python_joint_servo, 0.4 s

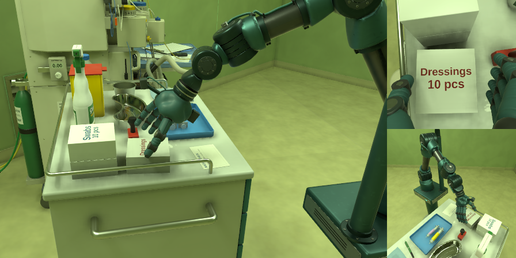R joints -73 28 98 -6 20 84, 193 676 991, 7 56 -82, 99 -12 0, 119, tips 0 -70 145, 35 68 147, 12 68 147, -12 68 147, -35 68 147. Camera -635 776 1417, 87 -23 -43, -24 -97 4
arm.servo_j([-1.275, 0.480, 1.715, -0.101, 0.348, 1.462])
arm.gripper.move(0.119)
arm.move_thumb(0.000, -0.070, 0.145)
arm.move_index(0.035, 0.068, 0.147)
arm.move_middle(0.012, 0.068, 0.147)
arm.move_ring(-0.012, 0.068, 0.147)
arm.move_little(-0.035, 0.068, 0.147)

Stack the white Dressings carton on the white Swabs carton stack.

arm.servo_j([-1.283, 0.493, 1.730, -0.095, 0.321, 1.465])
arm.gripper.move(0.120)
arm.move_index(0.035, 0.067, 0.147)
arm.move_middle(0.012, 0.067, 0.147)
arm.move_ring(-0.012, 0.067, 0.147)
arm.move_little(-0.035, 0.067, 0.147)
